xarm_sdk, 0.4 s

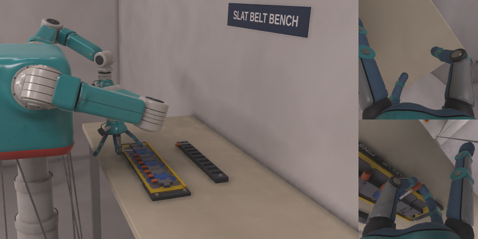R 300 28 33, 8 1 -100, -1 100 0, 7, tips 0 -11 122, 85 0 118, 0 10 123, -88 0 115. L 325 399 106, 1 0 -100, -100 -1 -1, 62, tips 0 37 123, 97 0 108, 0 -38 123, -96 0 108. Base. Camera 8 -1377 586, 34 90 -29, 94 -35 3
right.set_servo_cartesian([300.5, 28.0, 33.5, 179.7, 4.7, -179.6])
right.set_gripper_position(47)
right.move_thumb(0.0, -10.6, 122.3)
right.move_index(84.6, 0.0, 117.7)
right.move_middle(0.0, 9.9, 122.6)
right.move_ring(-88.3, 0.0, 114.6)
left.set_servo_cartesian([325.3, 398.8, 105.7, -179.5, 0.0, -89.2])
left.set_gripper_position(417)
left.move_thumb(0.0, 37.4, 122.8)
left.move_index(96.6, 0.0, 108.1)
left.move_middle(0.0, -37.8, 123.1)
left.move_ring(-96.4, 0.0, 108.1)
base.move(0.0, 0.0, 0.0)

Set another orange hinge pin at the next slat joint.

right.set_servo_cartesian([304.5, 28.1, 26.1, 180.0, 5.0, -179.9])
right.set_gripper_position(0)
right.move_thumb(0.0, -2.4, 118.1)
right.move_index(88.9, 0.0, 114.2)
right.move_middle(0.0, -0.4, 117.3)
right.move_ring(-88.6, 0.0, 114.4)
left.set_servo_cartesian([325.4, 398.9, 105.7, -179.6, 0.0, -89.2])
left.move_thumb(0.0, 37.5, 122.8)
left.move_index(96.9, 0.0, 108.5)
left.move_middle(0.0, -38.2, 123.1)
left.move_ring(-96.9, 0.0, 107.7)
